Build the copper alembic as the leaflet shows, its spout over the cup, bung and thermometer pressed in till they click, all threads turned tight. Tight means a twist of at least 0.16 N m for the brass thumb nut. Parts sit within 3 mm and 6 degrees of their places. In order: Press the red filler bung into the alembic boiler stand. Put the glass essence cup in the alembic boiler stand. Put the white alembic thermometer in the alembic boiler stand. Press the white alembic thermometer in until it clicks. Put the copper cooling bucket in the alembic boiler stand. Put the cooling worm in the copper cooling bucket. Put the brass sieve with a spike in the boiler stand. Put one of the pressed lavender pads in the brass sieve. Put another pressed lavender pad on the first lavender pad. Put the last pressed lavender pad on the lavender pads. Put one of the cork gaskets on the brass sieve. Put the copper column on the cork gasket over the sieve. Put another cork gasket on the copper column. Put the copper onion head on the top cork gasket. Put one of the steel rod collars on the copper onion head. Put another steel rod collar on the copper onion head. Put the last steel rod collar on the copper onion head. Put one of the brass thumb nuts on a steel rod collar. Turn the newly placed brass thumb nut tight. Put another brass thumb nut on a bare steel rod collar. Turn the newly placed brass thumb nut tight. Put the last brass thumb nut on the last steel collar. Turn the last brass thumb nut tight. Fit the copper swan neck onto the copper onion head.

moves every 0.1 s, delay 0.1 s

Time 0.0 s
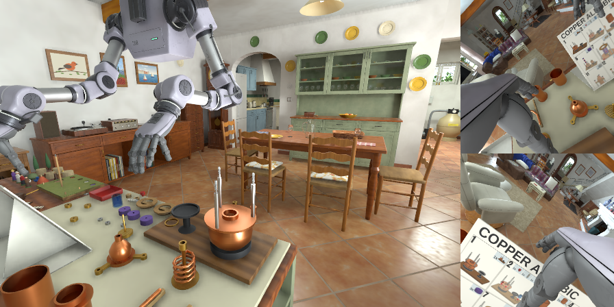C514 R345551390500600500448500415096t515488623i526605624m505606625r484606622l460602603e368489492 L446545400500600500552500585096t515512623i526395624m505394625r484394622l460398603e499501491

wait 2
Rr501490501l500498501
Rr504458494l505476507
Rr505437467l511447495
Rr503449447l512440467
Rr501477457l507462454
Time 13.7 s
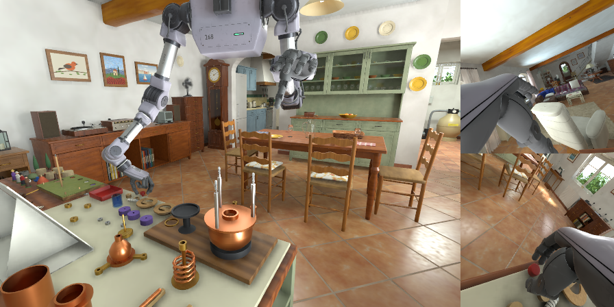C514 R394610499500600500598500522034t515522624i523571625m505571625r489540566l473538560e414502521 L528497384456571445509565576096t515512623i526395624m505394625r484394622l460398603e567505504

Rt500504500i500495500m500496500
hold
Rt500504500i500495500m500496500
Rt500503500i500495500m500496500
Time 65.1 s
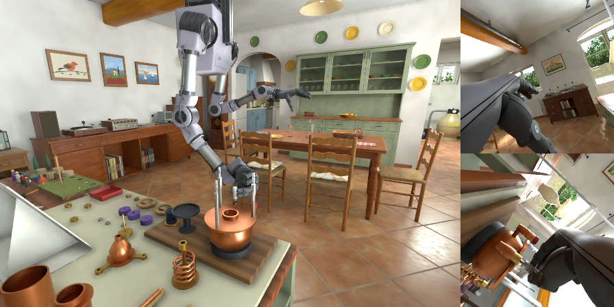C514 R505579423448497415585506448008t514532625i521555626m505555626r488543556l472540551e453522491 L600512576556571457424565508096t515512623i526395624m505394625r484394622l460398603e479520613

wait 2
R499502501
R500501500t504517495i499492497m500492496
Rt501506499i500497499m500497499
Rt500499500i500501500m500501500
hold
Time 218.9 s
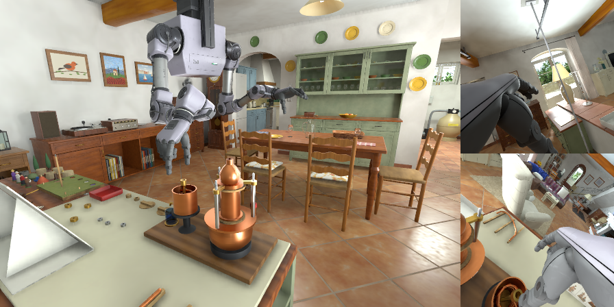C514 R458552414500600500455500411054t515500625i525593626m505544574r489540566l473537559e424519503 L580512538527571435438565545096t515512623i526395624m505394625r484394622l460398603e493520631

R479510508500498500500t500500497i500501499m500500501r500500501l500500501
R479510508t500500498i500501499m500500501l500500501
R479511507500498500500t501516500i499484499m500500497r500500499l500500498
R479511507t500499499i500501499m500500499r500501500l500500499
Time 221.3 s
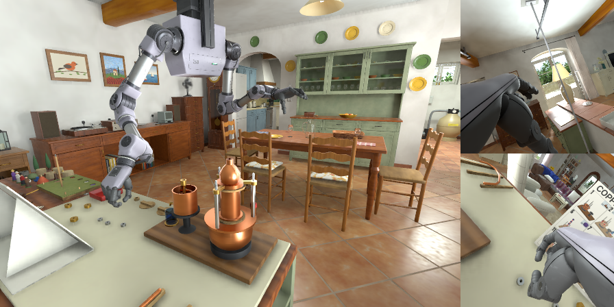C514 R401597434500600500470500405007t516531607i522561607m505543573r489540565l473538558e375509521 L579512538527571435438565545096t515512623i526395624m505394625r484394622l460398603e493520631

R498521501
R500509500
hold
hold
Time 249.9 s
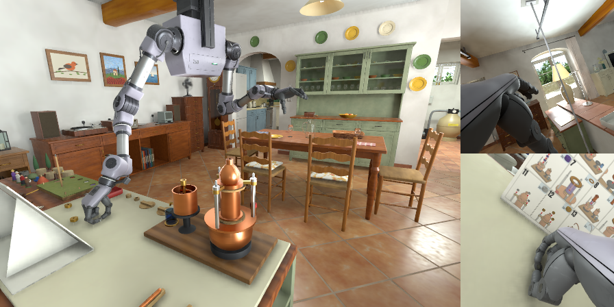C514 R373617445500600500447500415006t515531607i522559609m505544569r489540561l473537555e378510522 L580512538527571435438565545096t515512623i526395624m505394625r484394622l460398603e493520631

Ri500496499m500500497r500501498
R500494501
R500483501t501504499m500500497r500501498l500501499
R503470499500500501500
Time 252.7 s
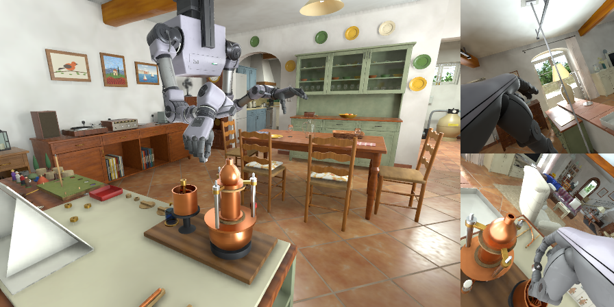C514 R484549415499600500470499404005t515531608i522559610m505544564r488542557l472540552e446516505 L580512538527571435438565545096t515512623i526395624m505394625r484394622l460398603e493520630

R524510494500499499500
R508515498
hold
R500502500500500500500
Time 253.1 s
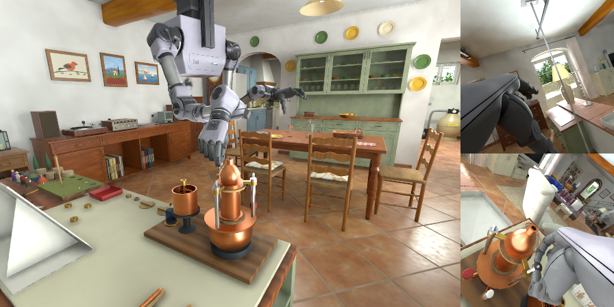C514 R491553413499600500471500404006t515531608i522558609m505545564r488542557l472540552e451514503 L580512538527571435438565545096t515512623i526395624m505394625r484394622l460398603e493520631

hold
hold
R499501500
R498502498
R498503498499500500500
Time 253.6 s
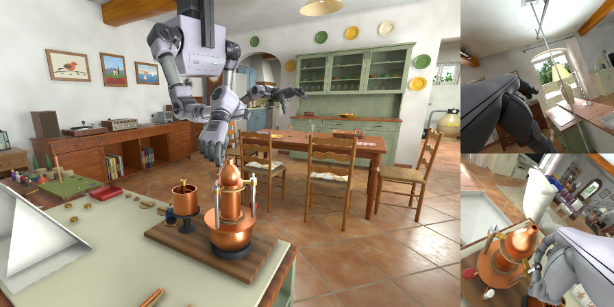C514 R491553413499600500471500404006t515531608i522558609m505545564r488542557l472540552e451514503 L580512538527571435438565545096t515512623i526395624m505394625r484394622l460398603e493520631

R499503499
R500504500
R500503500
R500503500t502503500
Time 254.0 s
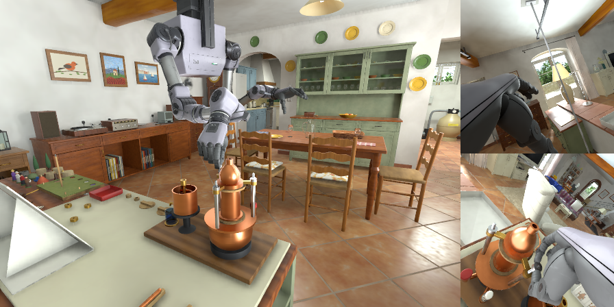C514 R490554413499600499471499404006t515531608i522558609m505545564r488542557l472540552e450514503 L580512538527571435438565545096t515512623i526395624m505394625r484394622l460398603e493520631

R500505500
R500506500
R500505500
R500505500
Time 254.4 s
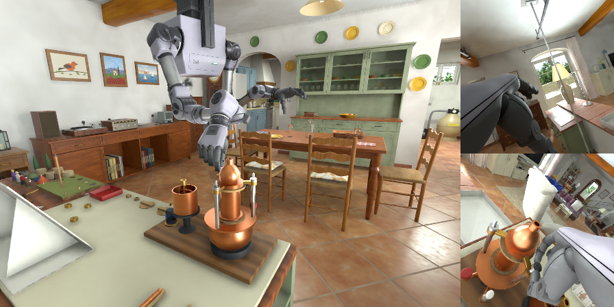C514 R490556413499600499471499404006t516530609i522558609m505545564r488542557l472540552e450514503 L580512538527571435438565545096t515512623i526395624m505394625r484394622l460398603e493520631

R500505500
R500505500
R500505500t500505498i500496498
R500505500
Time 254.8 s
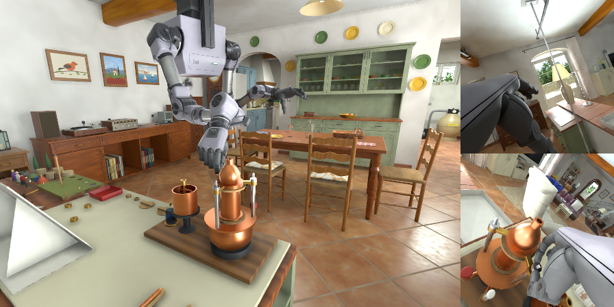C514 R490558413499600499471499404006t517530609i522558609m505545564r488542557l472540552e450514503 L580512538527571435438565545096t515512623i526395624m505394625r484394622l460398603e493520631

R500505500
R500504500
hold
R500500500
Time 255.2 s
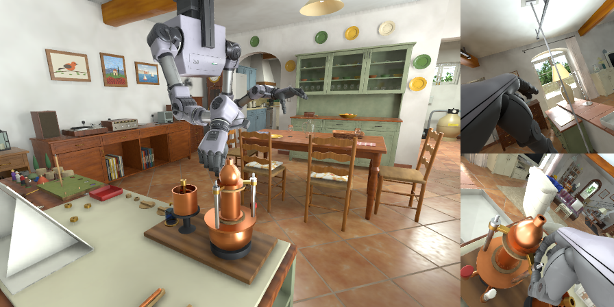C514 R490560413499600499471499404006t516530608i522558609m505545564r488542557l472540552e450514503 L580512538527571435438565545096t515512623i526395624m505394625r484394622l460398603e493520631

hold
hold
hold
hold
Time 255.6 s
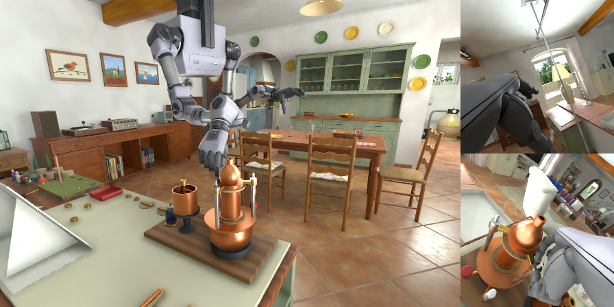C514 R490560413499600499471499404006t516530608i522558609m505545564r488542557l472540552e450514503 L580512538527571435438565545096t515512623i526395624m505394625r484394622l460398603e493520631

hold
Rt501502500i500498499
Rt500501500i500499500
Rt500499500i500501500
hold
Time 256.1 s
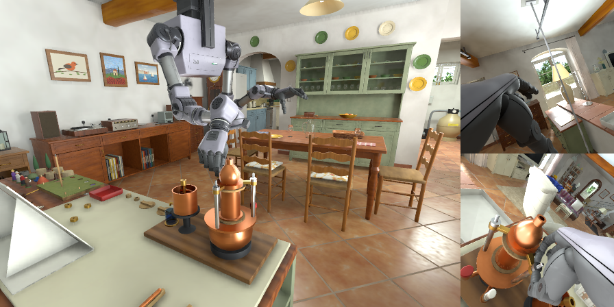C514 R490560413499600499471499404006t516530608i522558609m505545564r488542557l472540552e450514503 L580512538527571435438565545096t515512623i526395624m505394625r484394622l460398603e493520631

Rt500499500i500501500
Rt500499500i500501500
Rt500495500i500505500
Ri500506500
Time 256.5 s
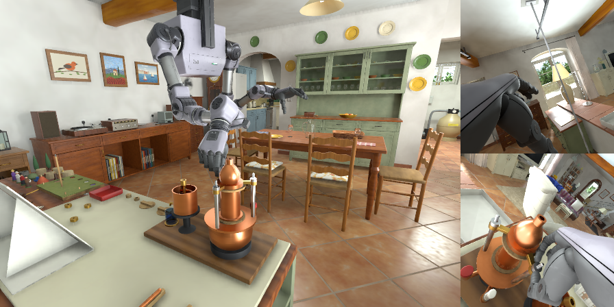C514 R490560413499600499471499404010t515528608i522561609m505545564r488542557l472540552e450514503 L580512538527571435438565545096t515512623i526395624m505394625r484394622l460398603e493520631

Rt500497500i500504500
Rt500501500i500501500
R500496500
R500487500i500499500
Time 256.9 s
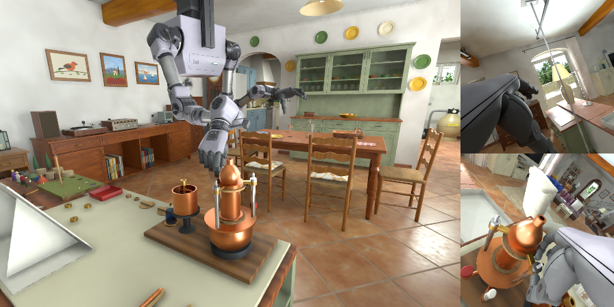C514 R490560413499600499471499404014t516525608i522565609m505545564r488542557l472540552e450514503 L580512538527571435438565545096t515512623i526395624m505394625r484394622l460398603e493520631

R500478500i500501500m500499504r500499503l500499503
R500470500m500500506r500499505l500498505
R500469500i500502500m500500506r500499505l500498505
R500474500m500500505r500499505l500499504
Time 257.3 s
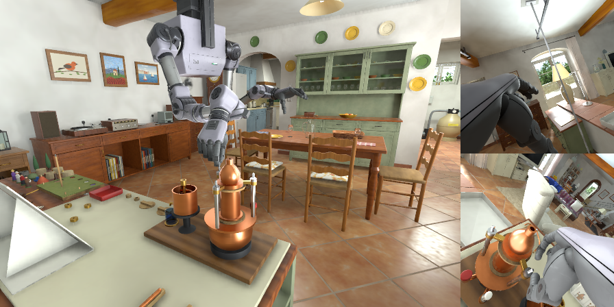C514 R490549413500600499471499404014t516526608i523565609m505544570r489541561l473538557e451514503 L580512538527571435438565545096t515512623i526395624m505394625r484394622l460398603e493520631

R500484500m500499504r500499504
Rl500500502
R500498500r500500502
Rt500501500
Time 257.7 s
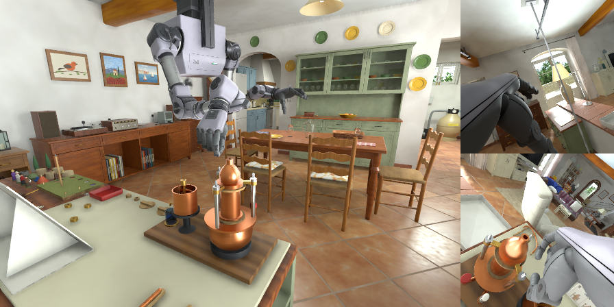C514 R490544413499600499471499404013t516527608i523566609m505543574r489540566l473538560e451513502 L580512538527571435438565545096t515512623i526395624m505394625r484394622l460398603e493520631

hold
Rt500500501i500501502m500500501
Rt500495507i500508509m500501510
Rt499481515i502522516m500512533
Rt500472514i502529513m500541547
Rt500469507i502526505m500554538
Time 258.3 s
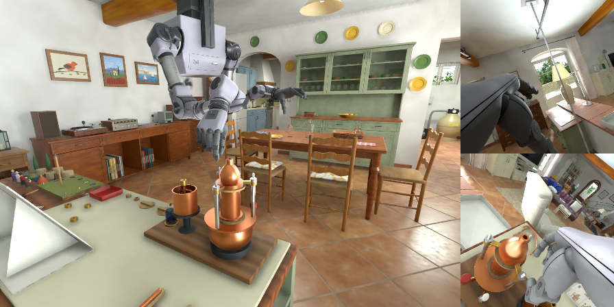C514 R490544413499600499471499404048t515509623i524588625m505556608r489540566l473538560e451513502 L580512538527571435438565545096t515512623i526395624m505394625r484394622l460398603e493520631

Ri502517499m500549518
Rt500489498m500528502
Rt500496499
Rm500504499
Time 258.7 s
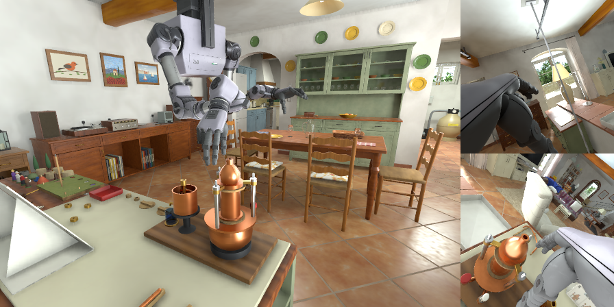C514 R490544413499600499471499404096t515489623i526606624m505605625r489540566l473538560e451513502 L580512538527571435438565545096t515512623i526395624m505394625r484394622l460398603e493520631

hold
R494500501
R483499503500501500500
R468500507500502500500
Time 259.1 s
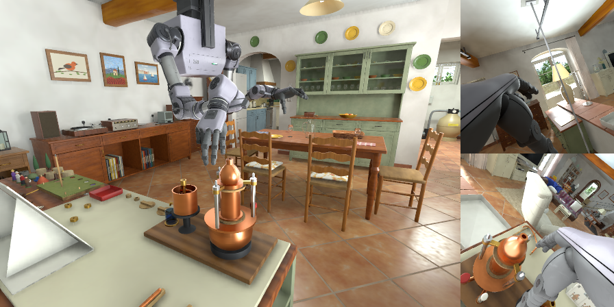C514 R487544413499600499471499404096t515488623i526606624m505607625r489540566l473538560e449514503 L580512538527571435438565545096t515512623i526395624m505394625r484394622l460398603e493520631

R455504510501503500500
R446508511500504500500t500501500i500499500m500499500
R446510511500504500500t500506502i500497501m500496501r500500499l500500499
R450510511500504500500t500502501m500497500r500501500l500499500
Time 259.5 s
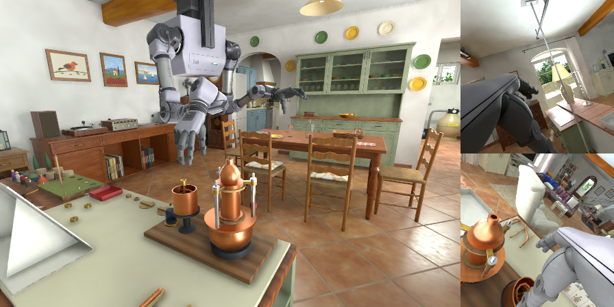C514 R467547418500600499466499406096t515490623i526604625m505605625r489540566l473538559e430519507 L580512538527571435438565545096t515512623i526395624m505394625r484394622l460398603e493520631

R454510510501505500500t500502501i500498501m500497500r500500501
R458510509501505500500t500503500i500496500r500500501
R460510508500504500500
R462509508500504500500t500505501i500499500m500497500r500500499l500501499
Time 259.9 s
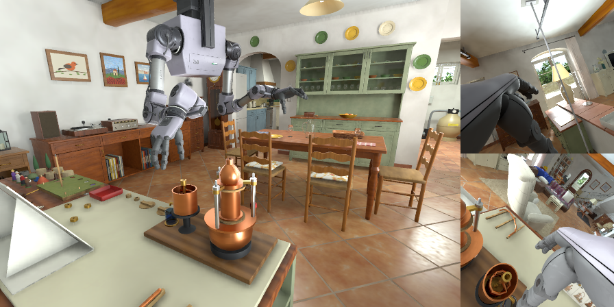C514 R449551422500600500460500408091t515494624i525597627m505603625r489540567l473537560e410520509 L580512538527571435438565545096t515512623i526395624m505394625r484394622l460398603e493520631

R464509508500504500500t500501500i501506498m500499500l500501500
R465509507500504500500t500504500i500504498m500496500
R465510507500504500500i500499498m500495500
R466510507500504500500t500504500i500495499m500495500
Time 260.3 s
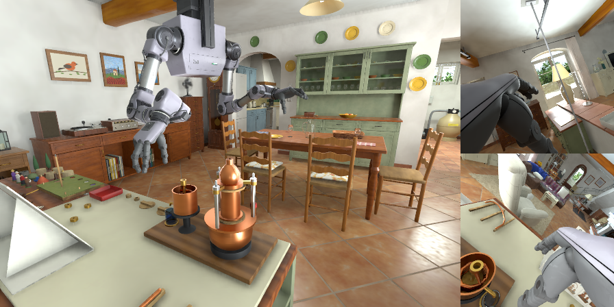C514 R434555425500600499455500411085t515498625i525597627m505598625r489540566l473538559e393516511 L580512538527571435438565545096t515512623i526395624m505394625r484394622l460398603e493520631

R466510507500504500500t500504500i500495499m500495500
R466510507501504500500t500504500m500495500
R468509507501504500500t500504500i500497500m500495500
R468509507500504500500t500504500m500495500
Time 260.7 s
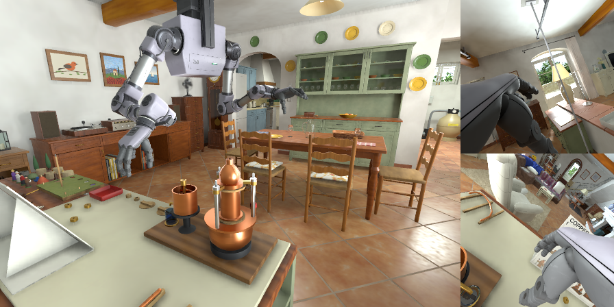C514 R420559428500600500450500413074t515503625i525592626m505592625r489540566l473538559e377508511 L580512538527571435438565545096t515512623i526395624m505394625r484394622l460398603e493520631

R468510507500504500500t500504500i500497500m500495500
R468511507500504500500t500504500i500497500m500495500
R468511507500504500500t500504500m500495500
R467511507500504500500t500504500i500495500m500495500
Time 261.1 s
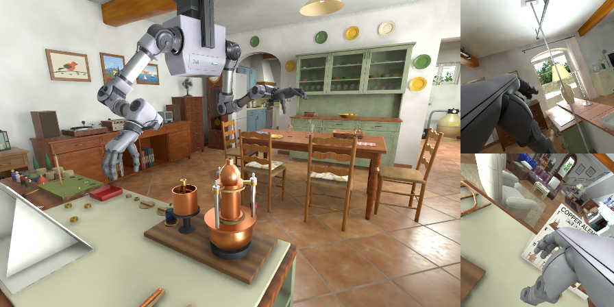C514 R407563431500600500445500416065t516507625i524588626m505586625r489540566l473538559e364498511 L580512538527571435438565545096t515512623i526395624m505394625r484394622l460398603e493520631

R468511506500504500500t499504500i500497500m500495500
R468512507500505500500t499504500i500495500m500495500
R468513507500504500500t500504500m500495500
R467513507500504500500t500504500i499494500m500495500
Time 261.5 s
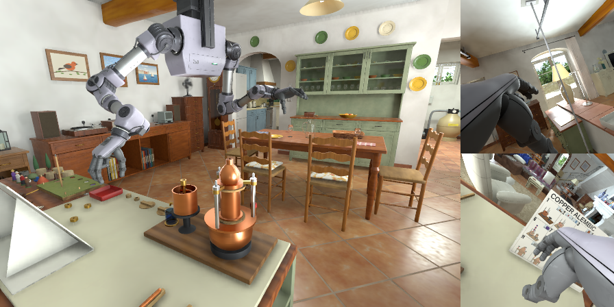C514 R394568434501600500440500420054t515512625i524583626m505580625r489540566l473538559e356488510 L580512538527571435438565545096t515512623i526395624m505394625r484394622l460398603e493520631

R465513507500504501500t500504500m500496500
R465514508500504500500t500504500i500495500m500495500
R465516508500504500500t500504500i499494500m500496500
R463518508501504500500t500504500i499494500m500497500
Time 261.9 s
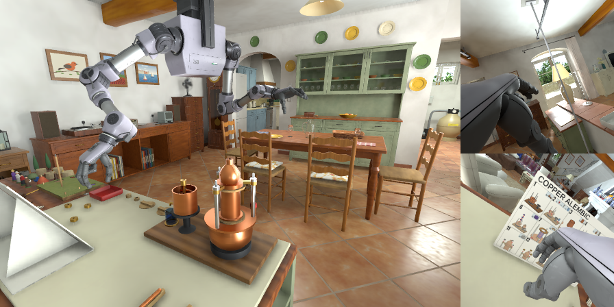C514 R379574438500600500435500424044t515517625i523577626m505574625r489540566l473538559e351481511 L580512538527571435438565545096t515512623i526395624m505394625r484394622l460398603e493520631

R458522509500505500500t500504500
R453526510500505500500i500497499m500498499
R451531511500505500500t500507499i500496499m500496499r500500498l500500498
R456535509500504500500t500501500i500500499m500500501r500500501l500499500
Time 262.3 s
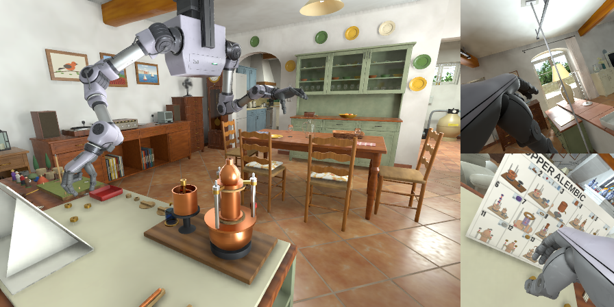C514 R360585442501600500430501428035t515521624i523571625m505571625r489540565l473538559e351482515 L579512538527571435438565545096t515512623i526395624m505394625r484394622l460398603e493520631

R464539507500504500500i500501500m500501501r500500501
R475539506500503500500l500500501
R488534504t500499500
R497523501
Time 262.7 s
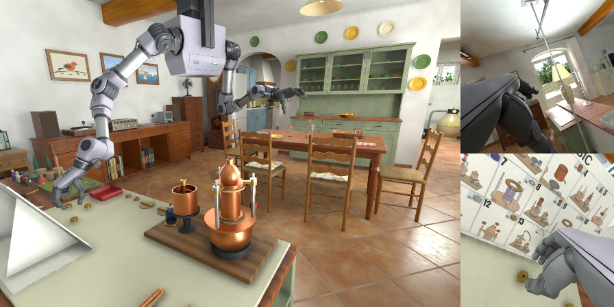C514 R349601444501600501427501431036t515521625i523572625m505572626r489540566l473538559e359495519 L580512538527571435438565545096t515512623i526395624m505394625r484394622l460398603e493520631

R501511500
R500503500
hold
hold
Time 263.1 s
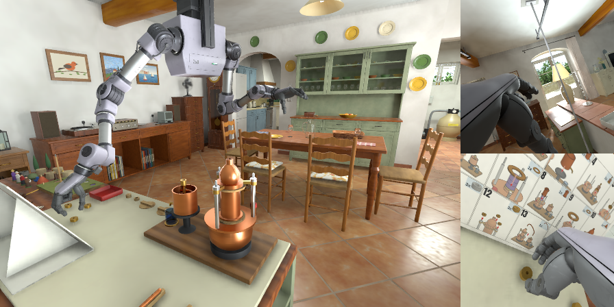C514 R349604444501600500428501431036t515521624i523572625m505572626r489540566l473538559e362498519 L580512538527571435438565545096t515512623i526395624m505394625r484394622l460398603e493520631

R501509499499501501500
R500517498
R501521499
R500517499500500501500
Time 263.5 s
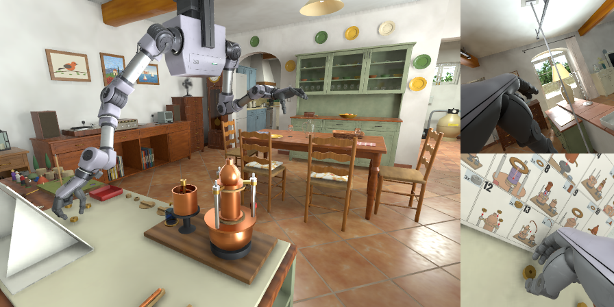C514 R349608444500600500427500432036t515521624i523572625m505572626r489540566l473538559e366501519 L580512538527571435438565545096t515512623i526395624m505394625r484394622l460398603e493520631

R500511500
hold
hold
Rt500502500i500499500m500498500
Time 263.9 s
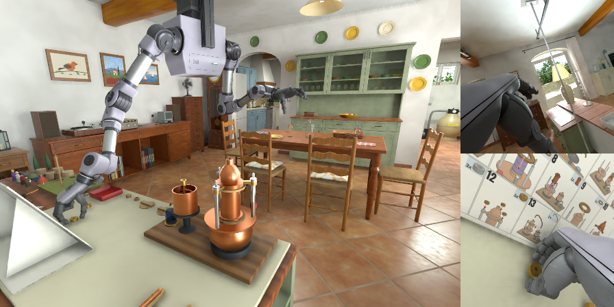C514 R349612444499600500427499432036t515521624i523572625m505572626r489540566l473538559e372505517 L580512538527571435438565545096t515512623i526395624m505394625r484394622l460398603e493520631

Rt500505500i500496500m500494500
Rt500505500
Rt500505500i500496500m500494500
Rt500504500i500496500m500494500
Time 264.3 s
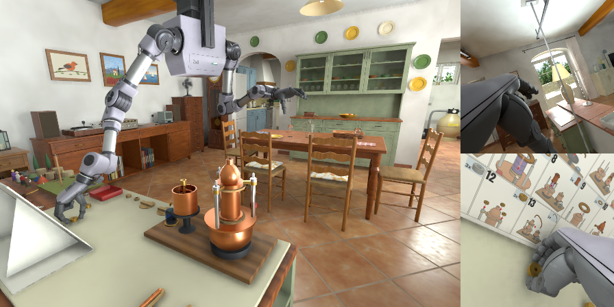C514 R349612444499600500427499432026t515526624i522568625m505566626r489540566l473538559e371505517 L580512538527571435438565545096t515512623i526395624m505394625r484394622l460398603e493520631

Rt500504500i500496500m500494500
Rt500499500i500496500m500499499
Ri500496500m500500499
Ri500496500
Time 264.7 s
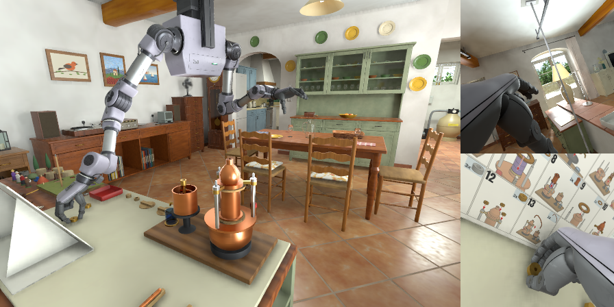C514 R349612444499600500427499432023t515526625i522564625m505564625r489540566l473538559e371505517 L580512538527571435438565545096t515512623i526395624m505394625r484394622l460398603e493520631

Rt500503500i500501500m500499500
Rt501509498i500499499m500497499r500500499l500500499
Rt501510498m500496499r500500497l500500497
Rt501507498i500497499
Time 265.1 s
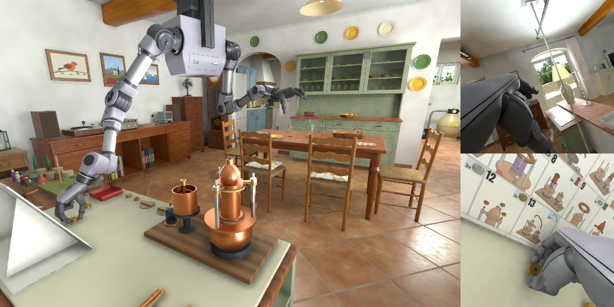C514 R349612444499600500427499432021t515527624i522564625m505564625r489540566l473538559e371505517 L580512538527571435438565545096t515512623i526395624m505394625r484394622l460398603e493520631

Ri500496499r500500497
Rt500507498m500495498r500500497l500500498
Rt500508498l500500498
Ri500496499r500500497l500500498
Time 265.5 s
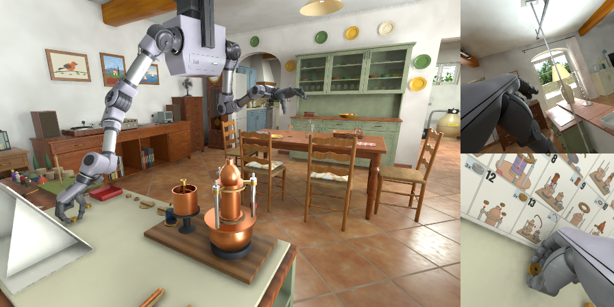C514 R349612444499600500427499432020t515528624i522563625m505563625r489540561l473538555e371505517 L580512538527571435438565545096t515512623i526395624m505394625r484394622l460398603e493520631

R500498500t501509498l500501498
R500488500r500501497l500501498
R500476499l500501498
R505463497501496499500i500496499m500495498r500501498l500501498
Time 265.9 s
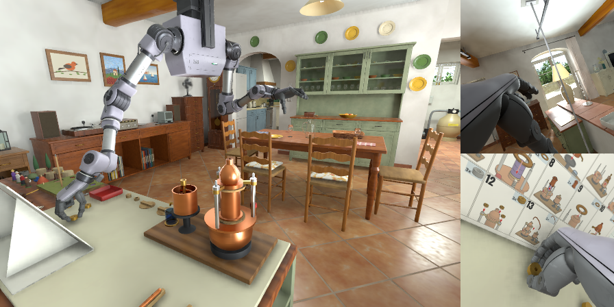C514 R349607444499600499427499432020t515528624i522563625m505563625r488541558l473539553e366501519 L580512538527571435438565545096t515512623i526395624m505394625r484394622l460398603e493520631

R513456496502491499500t501510498i500495499r500501498
R525456494504486499500t501511498m500494498l500501499
R536459492505484498500r500501499l500501499
R544465490505482498500
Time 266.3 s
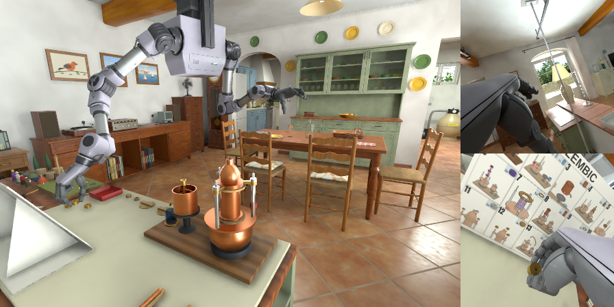C514 R358589442500600504439503421020t515528624i522563625m505563625r488542556l472540551e352485516 L580512538527571435438565545096t515512623i526395624m505394625r484394622l460398603e493520631

R548470490505480498500t501511497
R550474489506478497500
R551476488506477497500
R551479488506477498500
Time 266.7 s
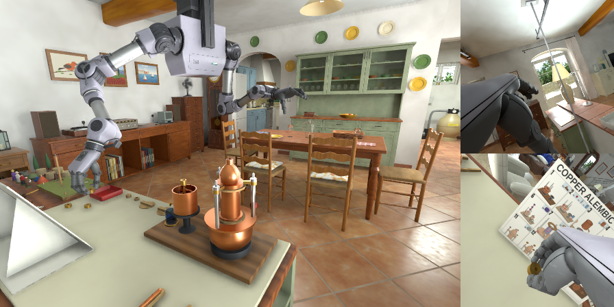C514 R376579438501599511463510408020t515528624i522563625m505563625r488543556l472540551e349477509 L580512538527571435438565545096t515512623i526395624m505394625r484394622l460398603e493520631

R552481489506476498500
R554481488506475497500
R553481487507475497500
R552483488507475497500
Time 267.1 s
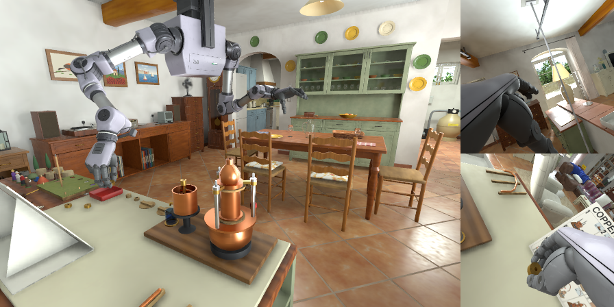C514 R401570433498598521501521402020t515528624i522563625m505563625r488543556l472540551e352475498 L580512538527571435438565545096t515512623i526395624m505394625r484394622l460398603e493520631

R553483488506475498500
R553484488506476498500
R554483488506476498500
R553483488506477498500
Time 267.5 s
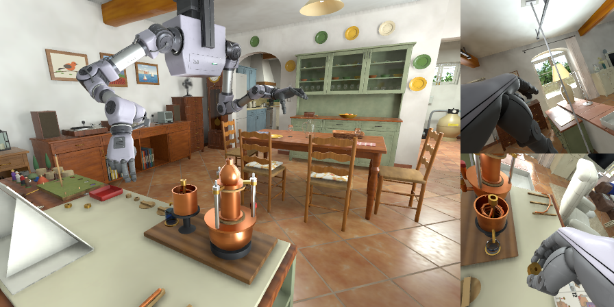C514 R423563428493596528535529411020t515528624i522563625m505563625r488543556l472540551e362487494 L580512538527571435438565545096t515512623i526395624m505394625r484394622l460398603e493520630

R553483489505478498500
R553483489505479498500
R554481489504480498500
R552480489504483498500
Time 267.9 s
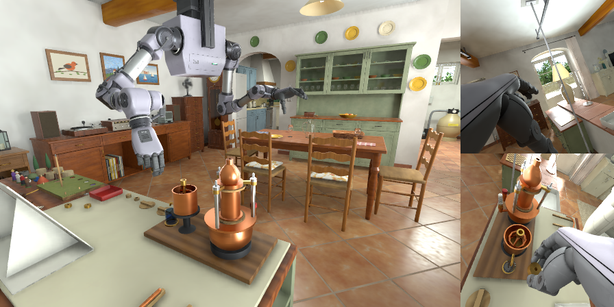C514 R445556423487594532561533428020t515528624i522563625m505563625r488543556l472540551e385502489 L580512538527571435438565545096t515512623i526395624m505394625r484394622l460398603e493520630

R547481490503486499500
R539483492502490499500
R528487494502493499500
R513494497
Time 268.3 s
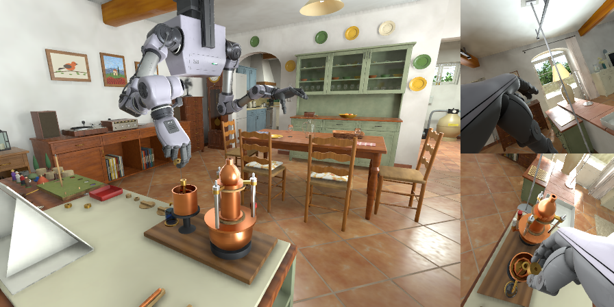C514 R461549420483593533572535440020t515528624i522563625m505563625r488543556l472540551e405507484 L580512538527571435438565545096t515512623i526395624m505394625r484394622l460398603e493520630

R505498499500499500500
R500500500
hold
hold
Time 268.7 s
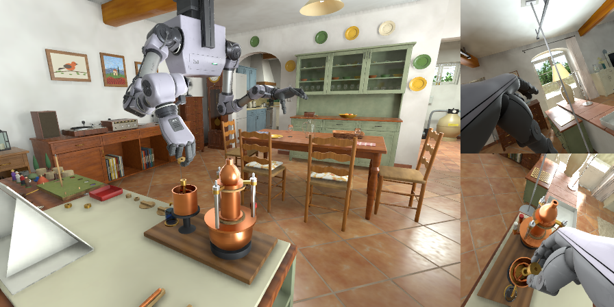C514 R462548420483593533573535441020t515528624i522563625m505563625r488543556l472540551e407507483 L580512538527571435438565545096t515512623i526395624m505394625r484394622l460398603e493520631

hold
B503501497
B513505488
B528510474
B542514461
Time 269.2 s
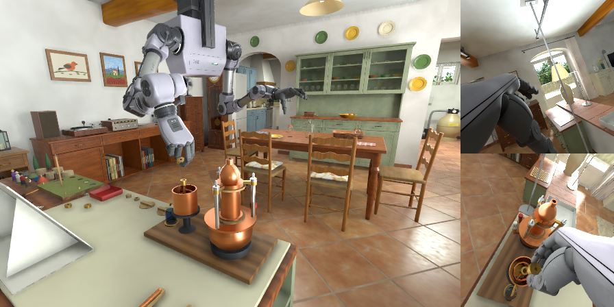C514 R461548418483593534571535439020t515528624i522563625m505563625r488543556l472540551e408507483 L581513535526571434439565546096t515512623i526395624m505394625r484394622l460398603e500520627

B552517453
B558519447
B557519447
B552517451
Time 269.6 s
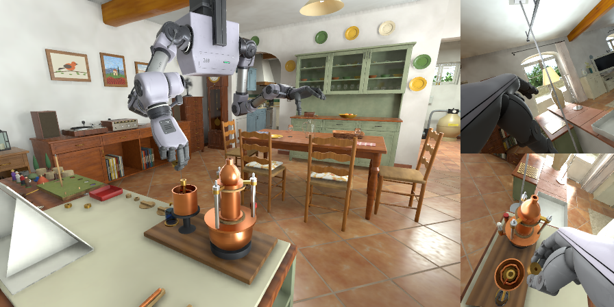C514 R460548407489593535562534429020t515528624i522563625m505563625r488543556l472540551e416507479 L595512506517571431446565554096t515512623i526395624m505394625r484394622l460398603e528520608

B545515458
B532511470
B518506483
hold
